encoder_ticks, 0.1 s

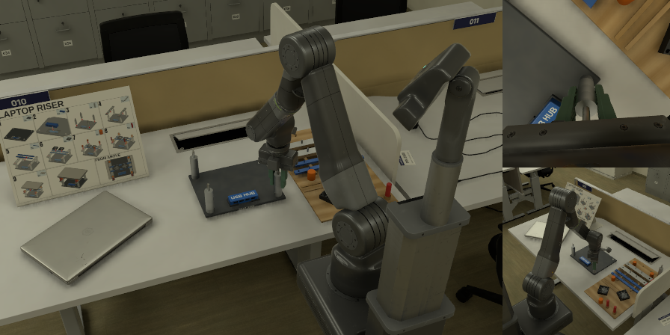R joints -16 40 101 0 39 -119, 486 57 62, 0 0 -100, -70 -71 0, 25. Torso joints 454. Base. Camera -843 581 1213, 75 -25 -61, -33 -94 -2
1863,2500,3199,2049,2494,691,25,454,0,0,2048

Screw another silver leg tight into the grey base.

1864,2500,3198,2050,2496,1008,17,454,0,0,2048
